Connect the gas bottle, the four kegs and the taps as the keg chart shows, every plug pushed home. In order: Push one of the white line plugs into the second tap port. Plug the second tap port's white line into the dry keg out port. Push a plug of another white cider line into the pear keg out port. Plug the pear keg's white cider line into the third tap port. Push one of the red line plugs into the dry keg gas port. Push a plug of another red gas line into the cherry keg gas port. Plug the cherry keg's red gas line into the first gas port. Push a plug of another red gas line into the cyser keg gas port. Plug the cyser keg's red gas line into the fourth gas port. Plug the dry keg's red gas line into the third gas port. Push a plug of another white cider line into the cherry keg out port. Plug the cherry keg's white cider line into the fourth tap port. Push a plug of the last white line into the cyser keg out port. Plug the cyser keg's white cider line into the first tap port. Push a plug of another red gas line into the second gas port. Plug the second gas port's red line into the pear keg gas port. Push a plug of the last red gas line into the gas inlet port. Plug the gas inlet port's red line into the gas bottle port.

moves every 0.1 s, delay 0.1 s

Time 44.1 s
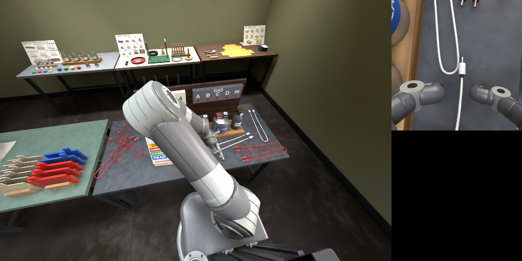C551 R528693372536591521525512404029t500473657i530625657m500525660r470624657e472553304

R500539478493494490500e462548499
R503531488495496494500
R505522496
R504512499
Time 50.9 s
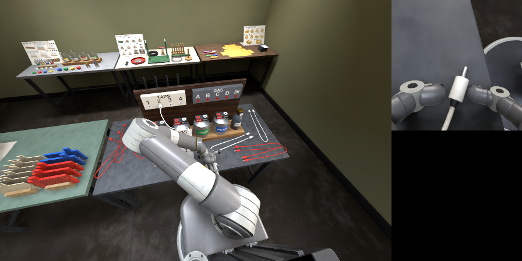C551 R534726353550587494493497400023t500475656i530625657m500522660r470625657e453590317

Rm500495500
Rt500502502
Rt500497502m500499501
R500505499t500503500i500498501m500493497r500497503
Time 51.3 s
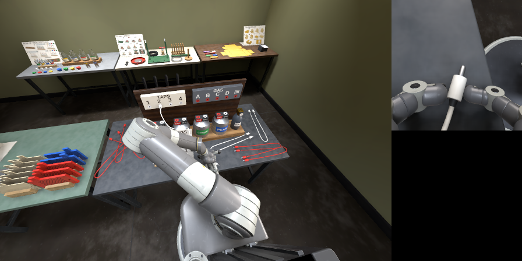C551 R534726353549587494492498400018t500477656i530625657m500517659r470625657e453590316

Rt500508497i500495504m500485492r500493506
Rt500513495i500493506m500480488r500493506
R499503498i500492506r500492506
R499499498t500513496i500492506m500481489r500492506
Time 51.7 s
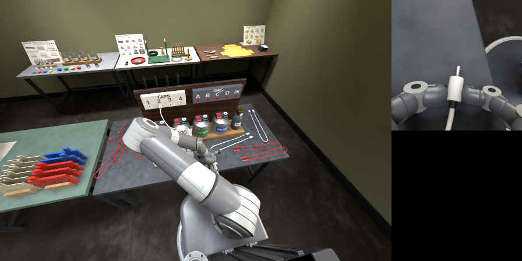C551 R534727353549587494492498400012t500479655i530619661m500514658r470619662e453590317

R500494499i500492506m500480489r500492506
R501487500t500510497i500492505m500481490r500492505
R500482500t500506498i500492505m500486492r500492505
R500479499t500503500i500492505m500490495r500492505
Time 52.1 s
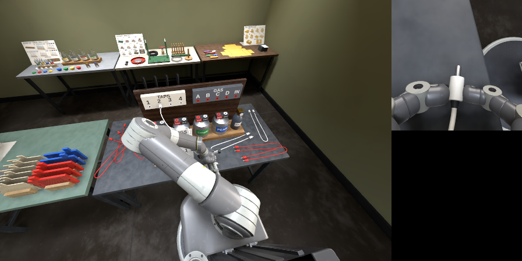C551 R534724353549587494493497400012t500480655i530611668m500515659r470610668e453588315

R500477499i500492505r500492505
R500479500t500504499i500492505r500492505
R501483500i500493503r500494503
R500490500i500496502r500497501
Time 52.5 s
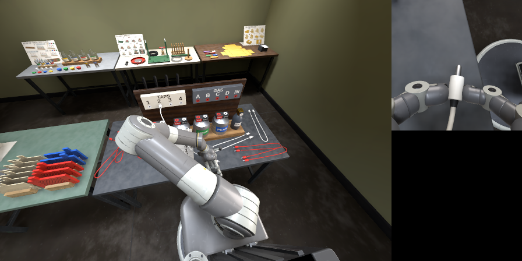C551 R534714353549587494493497400013t500479657i530601674m500515660r470601674e454581310

Ri500498501
Ri500497501r500498501
Ri500498501r500497501
hold
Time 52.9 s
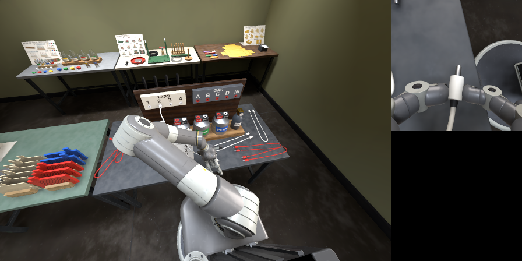C551 R534712353549587494493497400013t500479657i530597676m500515660r470597675e453580309

hold
R499489501
R498477503500500501500
R494464506501502503500e511470486
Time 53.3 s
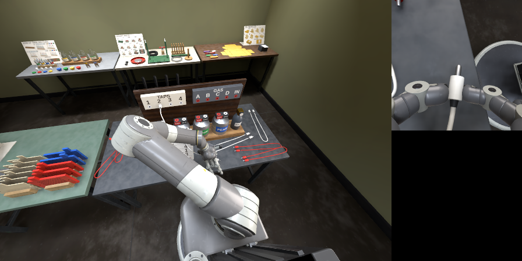C551 R534708353549587494493497400013t500479657i530595676m500515660r470594676e453579307

R491455510501504505500t500506497i500499500m500488493
R487451514501504507500t500508497m500486492
R484451516501504509500t500509496m500484490
R482452517501504510500t500510495m500482488
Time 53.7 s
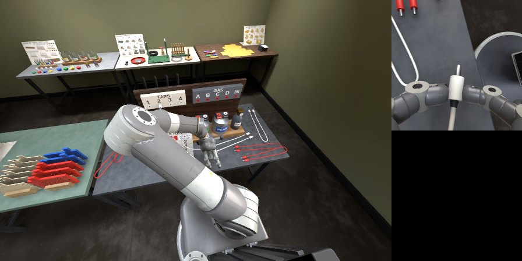C551 R529689358541591493488498401013t500479656i530594677m500515660r470594676e460563300

R482453519501503511500t500511494m500479487
R480454521501503512500t500512494m500478486
R479456522501503513500t500513494m500477486
R478458523501503513500
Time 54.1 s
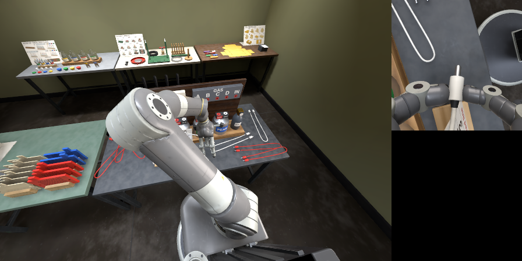C551 R520668367524597494484498401012t500480656i530594676m500515659r470594676e472548294

R476459524502503514500
R474460526504503516500
R473463527504503517500
R472466528505503519500
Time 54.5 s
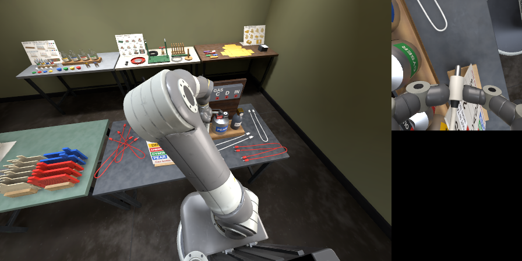C551 R507649379499600499480499402011t500480656i530594676m500515660r470594676e487537293

R469470529507503521500
R466475528508504522500
R463479528510504523500
R459485528511504523500
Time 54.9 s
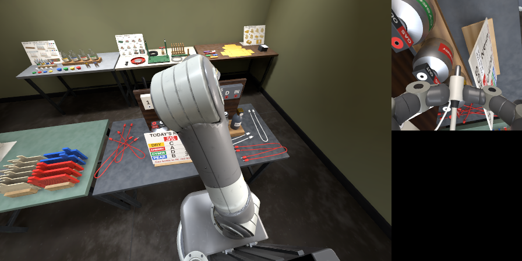C551 R492637392468594511474503403011t500480656i530594676m500515660r470594676e498533294

R456491526511505523500
R453497522511505522500
R452502518511505520500
R451507514510506517500
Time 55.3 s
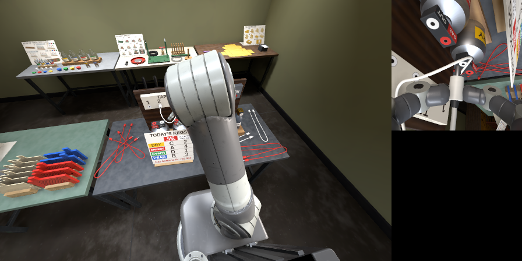C551 R471635402443577528466509406011t500480656i530594676m500515660r470594676e500533297

R450513511508507515500
R451518509506506512500e481511510
R455521508504505509500e477514511
R461525506502503506500e476516512
